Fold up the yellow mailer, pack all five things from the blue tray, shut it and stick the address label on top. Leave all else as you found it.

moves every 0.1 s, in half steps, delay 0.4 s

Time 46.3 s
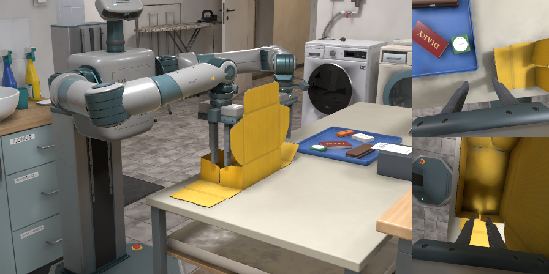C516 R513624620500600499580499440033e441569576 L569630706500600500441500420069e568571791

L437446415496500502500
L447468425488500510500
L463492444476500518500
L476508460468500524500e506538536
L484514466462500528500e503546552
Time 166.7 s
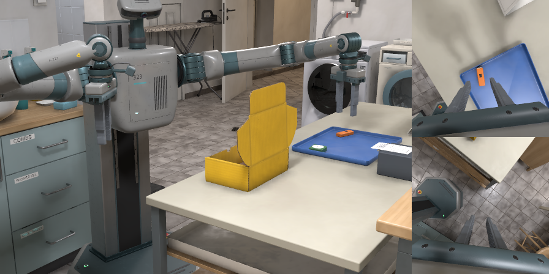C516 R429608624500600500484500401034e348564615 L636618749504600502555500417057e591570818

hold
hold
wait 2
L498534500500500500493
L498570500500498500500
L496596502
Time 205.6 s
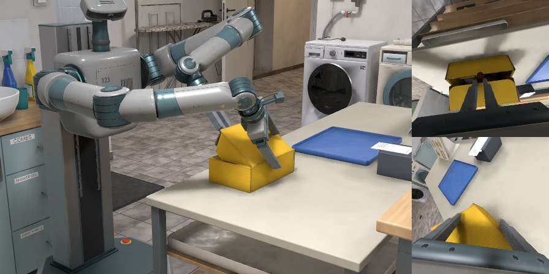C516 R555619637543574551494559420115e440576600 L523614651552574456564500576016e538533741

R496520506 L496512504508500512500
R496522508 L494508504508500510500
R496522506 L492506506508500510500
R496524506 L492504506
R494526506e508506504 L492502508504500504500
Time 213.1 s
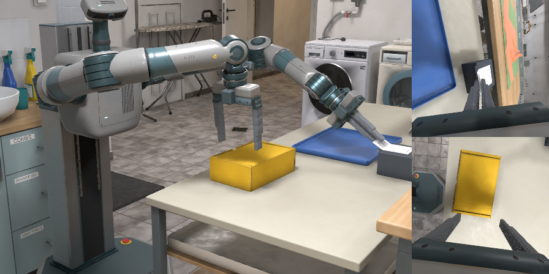C516 R525607614508599510576500435115e435552601 L640618655565557450545418465000e553560761

hold
hold
hold
L496490500
L498476500
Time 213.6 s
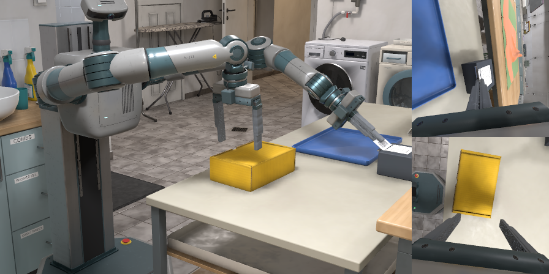C516 R525607614508599510576500435115e435552601 L640618655565557450545418465000e553560761

L500458498
L500444496
L498434496
L496424496502498500500
L474424496
L434436491500500500500
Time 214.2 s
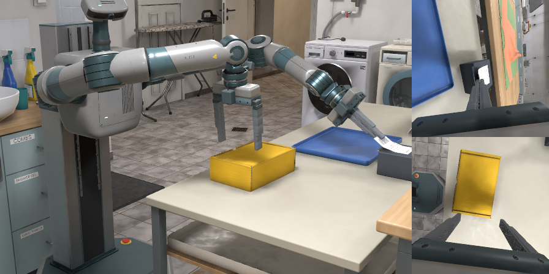C516 R525607614508599510576500435115e435552601 L640615655565557450545418465000e553559761

L394458487
L366474483500502500500
L354486480
L350492480500502500500e490464510
L348496480500504502500e490468502
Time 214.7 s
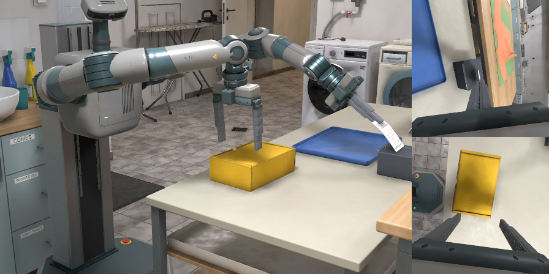C516 R525607614508599510576500435115e435552601 L635602654565557450546418465000e551552761

L348496482e488468494
L348496480
L348496480
L348496480500502500500
L346496480e480472458
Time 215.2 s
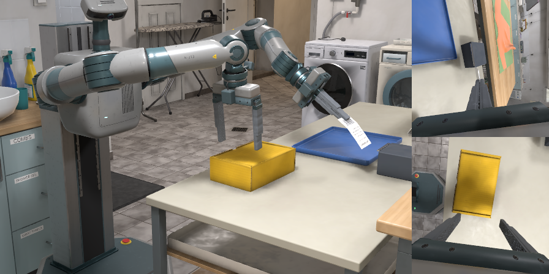C516 R525607614508599510576500435115e435552601 L607599650564557449545418465000e550543767

L348496480500504500500
L348496480
L348496480
L348494480502502500500e467470430
L350496480502502500500e461468424
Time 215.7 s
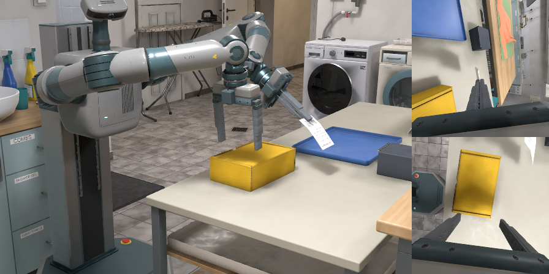C516 R525607614508599510576500435115e435552601 L577599646564557448545418464000e547538763

L350494480e457468420
L374496485500502502500e463478432
L418496491
hold
hold
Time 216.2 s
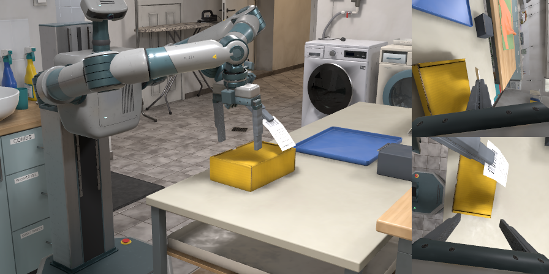C516 R525607614508599510576500435115e435552601 L548598642563557447544418463000e541532752

hold
hold
hold
hold
hold
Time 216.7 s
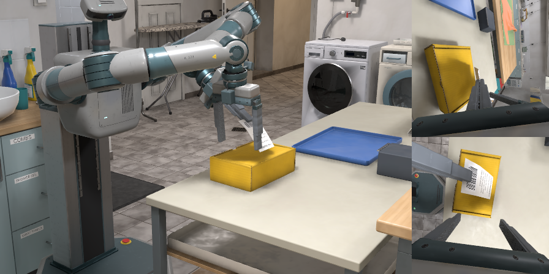C516 R525607614508599510576500435115e435552601 L535598641562558447544418463000e536528743

hold
L500498504
hold
hold
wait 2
R498498502500500500460 L498516500500502498500
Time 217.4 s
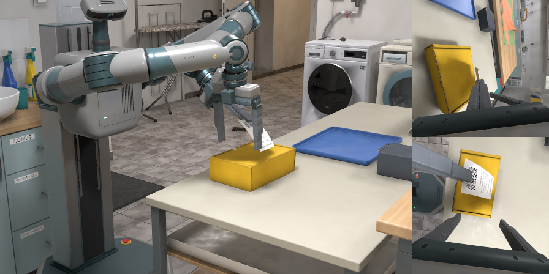C516 R525607614508599510576500435115e435552601 L535598641562558447544418463000e536528743

R498498502500500500460 L498532502
R498498502500500500460 L490544508
R502500506498500500460 L484544514
R520508530494500506461 L476542520
R539516558488500510500 L476542522
R555526583486502514500 L478544522e504524482
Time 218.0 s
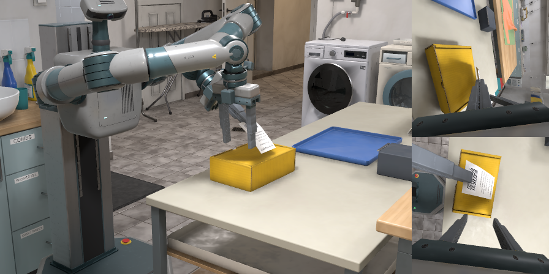C516 R525607614508599510576500435075e435552601 L535601641562558447543418462000e536529743

R563534593484502514500 L482548518e506526482
R561544593 L486550514e506530480
R557550587 L488548510e506534480
R539546562 L492536506
R522536534
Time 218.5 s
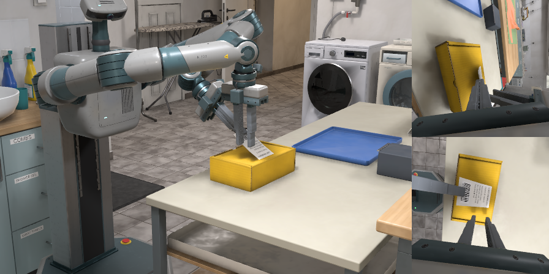C516 R531610622503600504576501435028e443552607 L531610644562557446543418462000e538534740

R506526512
R500520502
R498522502
R498520502
R498514502
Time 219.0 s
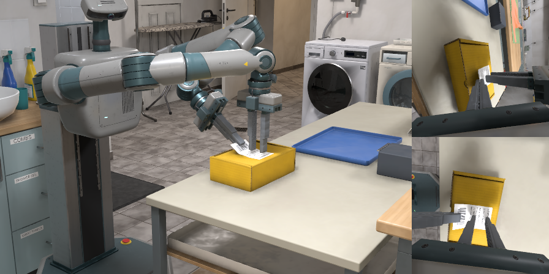C516 R541619635500600500575501434028e457556619 L529617646562557446543418463000e539539737

hold
hold
L498496502500500498510
L498496502500500498509
hold
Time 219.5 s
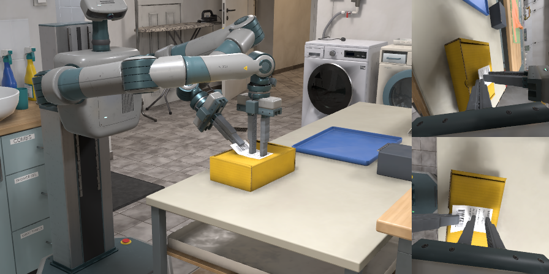C516 R541621635500600500575500434028e457557619 L529618646562558446543418462000e539539736

hold
L496498504
L486494514
L476486530500502502500
L487474556506502508500
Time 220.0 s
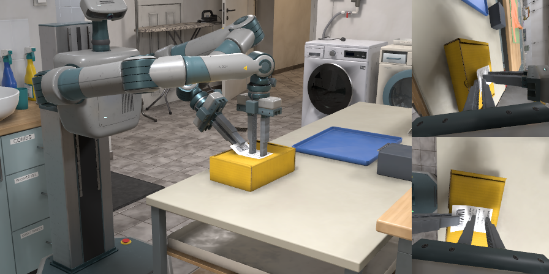C516 R541622636501600500575500434028e457557619 L529617646562557446543418462008e539539736

R498508502 L513464580512502514500e521460598
R496494502e504494506 L543456600518500520500e527452638
R492478506 L559454609522500524500e526454664
R480474518 L567454611524500526500e520464670
R464474530 L571452611522500526500e514478668
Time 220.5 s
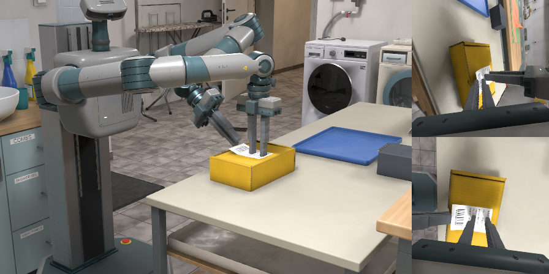C516 R541622636501600500575499434028e457557619 L527615651561559447544419461008e539538738

R452484539 L575454607520500522500e510490660
R450492539 L581456605516500520500e504504650
R464502530 L587460601514498516500e502514640
R480510516 L589462601514498516500e497518624
R492516508 L591462601514498514500e495524614
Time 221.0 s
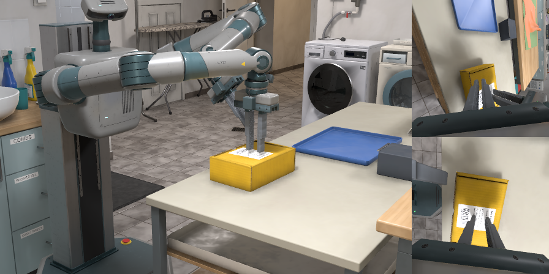C516 R538619638500600500575500434028e455555618 L539607672550575456556434450008e544529769

R496520502 L587466595514500514500e493524598
R496522500 L561474569
R496520500 L534484538
hold
R496510498
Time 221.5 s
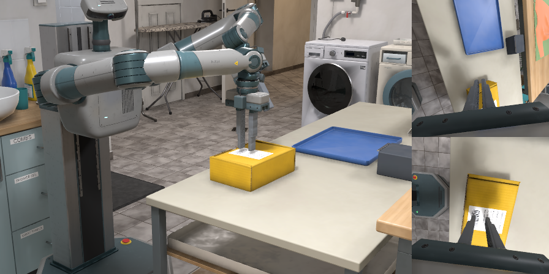C516 R533620643500600500575500434028e452553615 L557599692541584464563446445008e544531797

hold
R496510498500500502500
hold
hold
hold
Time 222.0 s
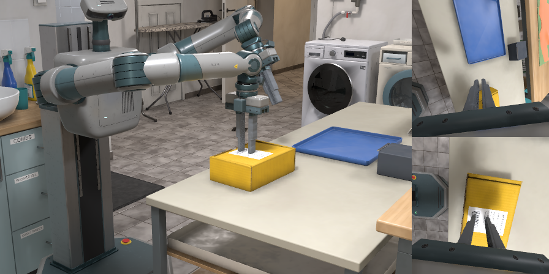C516 R533622643501600500575499434028e452555614 L563596699538586467565450443008e543533806

hold
L498498498
L498498496
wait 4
R496466498500500502532 L498498500500500500540
R488428496 L498498500500500500540
R460406486500510500500e470448488 L498498500500500500540
R426410475500518500500e438446461 L496496500500500500539
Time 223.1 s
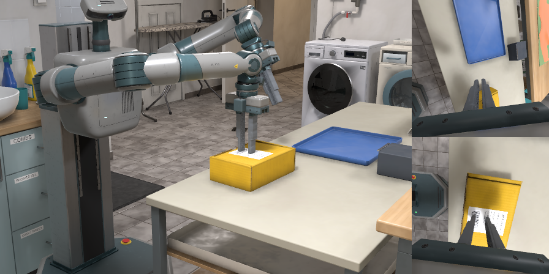C516 R533622643501600500575499434028e452555614 L563596699538586467565450443008e543533806

R396428463500526500500e417452441 L494496500
R382440457502530500500e407462435
R378446455502532502500e401466437
R378446457502532502500e397468441
R376446457500532502500e395470447
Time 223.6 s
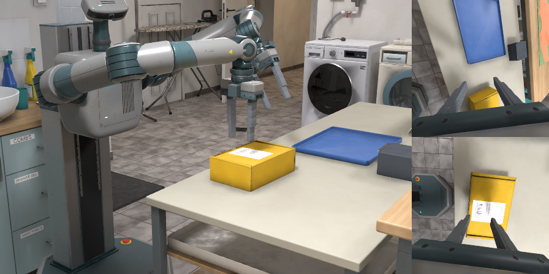C516 R526609641500600499572499430060e448548612 L564597699538586467565450443080e543533806

R382448461500530502500e397474453
R412462471500522502500
R448480483 L498498500
hold
hold
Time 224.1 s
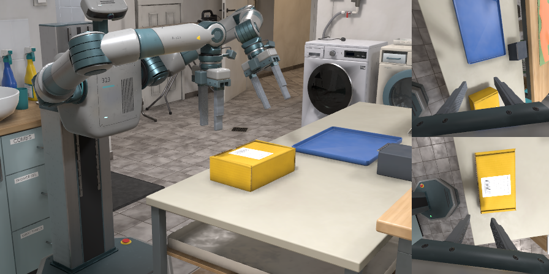C516 R503599632501600500555499417060e427540600 L563597699538587467565450443080e543533806

R498498500
hold
hold
hold
L496498502
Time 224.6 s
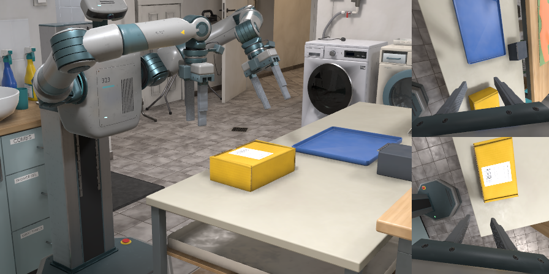C516 R495595629500600500549500413060e417538596 L564597699538587467565450443080e543533806

hold
hold
hold
hold
hold
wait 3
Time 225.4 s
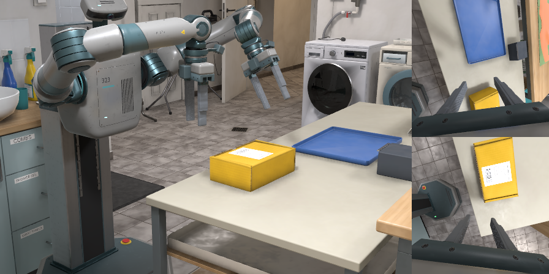C516 R495595629500600500549500413060e417538596 L563597699538586467565450443080e543533806

hold
hold
hold
hold
hold
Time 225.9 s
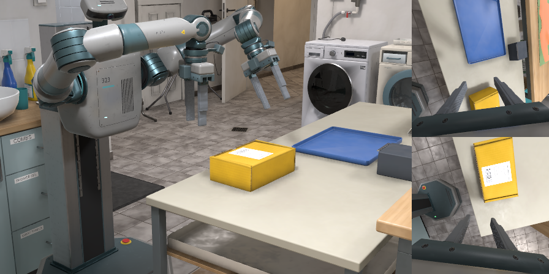C516 R495595629500600500549500413060e417538596 L563597699538587467565450443080e543533806

done
